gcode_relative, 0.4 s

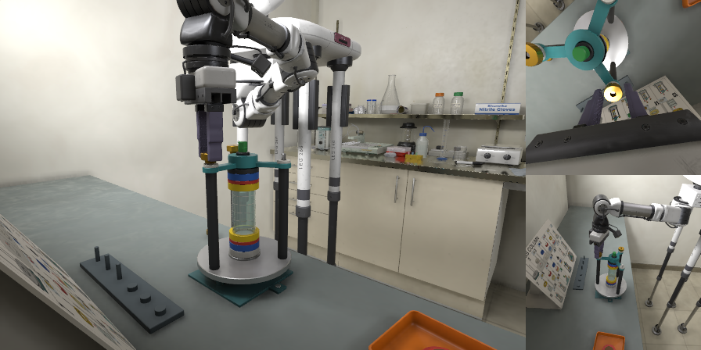R 755 370 240, 1 0 -100, 39 92 0, 36. Base. Camera 1073 735 302, -76 -62 -20, -63 78 0

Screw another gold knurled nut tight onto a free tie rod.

G91 G1 X0.0 Y0.0 Z0.0 A0.0 B0.0 C0.2 S19.3
